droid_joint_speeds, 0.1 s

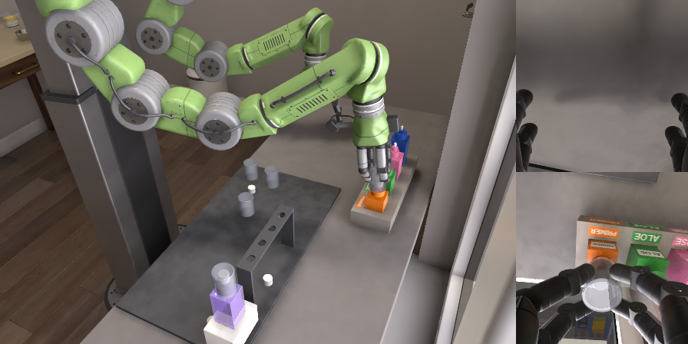R joints -12 27 34 60 123 141 47, 643 -84 880, 20 1 -98, 0 100 1, 13, tips 19 -14 145, 18 15 145, -18 15 145, -18 -15 145. L joints 13 -35 82 67 128 152 -62, 427 233 818, 3 -17 -99, 99 17 0, 126, tips 18 74 147, 18 -74 147, -18 -74 147, -18 74 147. Torso joints 613. Base. Camera 687 -863 1453, -31 74 -59, 94 34 -6

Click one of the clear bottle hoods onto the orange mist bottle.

[0.02, 0.30, -0.13, -0.39, -0.03, 0.10, -0.07, 1.00, 0.000, 0.000, 0.000, 0.000, 0.000, 0.000, 0.000, 0.000, 0.000, 0.000, 0.000, 0.000, 0.00, 0.00, 0.00, 0.00, 0.00, 0.00, 0.00, 0.00, 0.000, 0.000, 0.000, 0.000, 0.000, 0.000, 0.000, 0.000, 0.000, 0.000, 0.000, 0.000, 0.000, 0.000, 0.000, 0.00]
